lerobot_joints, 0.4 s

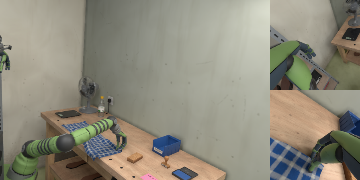R joints -26 -54 -62 97 -76 64 23, 90 -835 18, -3 7 -100, 43 -90 -7, 16, tips 15 27 147, 23 60 143, 6 56 144. L joints -90 27 -60 35 -12 109 24, 359 20 508, 0 0 -100, -100 0 0, 118, tips 15 27 141, 23 -110 144, 6 -110 144. Torso joints 216. Camera -1447 -579 816, 95 -21 -21, -19 -98 10
{"right_j1.pos": -25.7, "right_j2.pos": -53.8, "right_j3.pos": -61.7, "right_j4.pos": 97.0, "right_j5.pos": -75.6, "right_j6.pos": 63.7, "right_j7.pos": 22.9, "right_grip.pos": 14, "right_thumb_x.pos": 15.0, "right_thumb_y.pos": 26.6, "right_thumb_z.pos": 146.5, "right_index_x.pos": 23.1, "right_index_y.pos": 60.0, "right_index_z.pos": 143.4, "right_middle_x.pos": 6.0, "right_middle_y.pos": 56.0, "right_middle_z.pos": 143.6, "left_j1.pos": -89.6, "left_j2.pos": 27.5, "left_j3.pos": -60.4, "left_j4.pos": 34.5, "left_j5.pos": -12.5, "left_j6.pos": 108.9, "left_j7.pos": 23.7, "left_grip.pos": 100, "left_thumb_x.pos": 15.1, "left_thumb_y.pos": 27.5, "left_thumb_z.pos": 140.9, "left_index_x.pos": 23.1, "left_index_y.pos": -110.2, "left_index_z.pos": 143.8, "left_middle_x.pos": 6.1, "left_middle_y.pos": -110.3, "left_middle_z.pos": 143.7, "t1.pos": 216.4}

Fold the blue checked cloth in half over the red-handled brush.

{"right_j1.pos": -26.7, "right_j2.pos": -53.5, "right_j3.pos": -62.4, "right_j4.pos": 95.9, "right_j5.pos": -75.7, "right_j6.pos": 63.6, "right_j7.pos": 22.6, "right_grip.pos": 0, "right_thumb_x.pos": 15.2, "right_thumb_y.pos": 35.8, "right_thumb_z.pos": 145.1, "right_index_x.pos": 23.1, "right_index_y.pos": 53.5, "right_index_z.pos": 143.4, "right_middle_x.pos": 6.0, "right_middle_y.pos": 47.8, "right_middle_z.pos": 143.7, "left_j1.pos": -89.5, "left_j2.pos": 27.5, "left_j3.pos": -60.4, "left_j4.pos": 34.5, "left_j5.pos": -12.4, "left_j6.pos": 108.9, "left_j7.pos": 23.7, "left_grip.pos": 100, "left_thumb_x.pos": 15.1, "left_thumb_y.pos": 27.5, "left_thumb_z.pos": 140.9, "left_index_x.pos": 23.1, "left_index_y.pos": -110.2, "left_index_z.pos": 143.8, "left_middle_x.pos": 6.1, "left_middle_y.pos": -110.3, "left_middle_z.pos": 143.7, "t1.pos": 216.4}
